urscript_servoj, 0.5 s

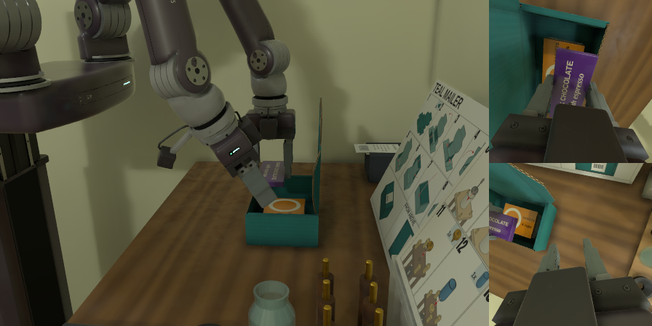R joints 16 33 31 105 -73 -26 34, 477 -212 958, 42 31 -85, 46 -88 -10, 41. L joints -26 52 17 80 -1 31 -64, 476 -9 918, 1 0 -100, -100 0 -1, 54. Torso joints 809. Base. Camera 565 -874 1225, -16 94 -31, 99 15 -4
servoj([0.2784, 0.5675, 0.5341, 1.8250, -1.2675, -0.4483, 0.5884]) # right
rq_move(144) # right
servoj([-0.4474, 0.9043, 0.2964, 1.3923, -0.0088, 0.5372, -1.1188]) # left
rq_move(108) # left
set_torso([0.809])
set_base([0.000, 0.000, 0.0000])

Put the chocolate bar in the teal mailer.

servoj([0.2792, 0.5647, 0.5365, 1.8264, -1.2651, -0.4493, 0.5846]) # right
servoj([-0.4265, 1.1226, 0.2725, 1.2023, -0.0099, 0.5329, -1.1390]) # left
rq_move(139) # left
